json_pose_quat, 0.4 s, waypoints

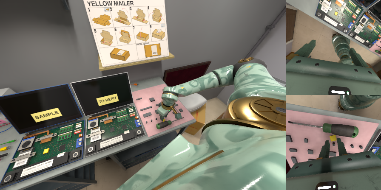R 296 -347 42, 0 0 -100, -10 99 0, 25. L 401 284 379, 0 0 -100, 0 -100 0, 110. Base. Head -36 46. Camera 112 -47 586, 56 -41 -72, -59 -81 0
{"right": {"position": [0.296, -0.347, 0.042], "rotation": [0.002, 0.051, -0.999, 0.000], "gripper": 0.025}, "left": {"position": [0.401, 0.284, 0.379], "rotation": [0.000, 1.000, 0.001, 0.000], "gripper": 0.110}, "base": [0.000, 0.000, 0.000], "head": [-0.627, 0.803]}

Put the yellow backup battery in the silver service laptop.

{"right": {"position": [0.296, -0.347, 0.021], "rotation": [0.001, 0.051, -0.999, -0.001]}, "head": [-0.624, 0.803]}
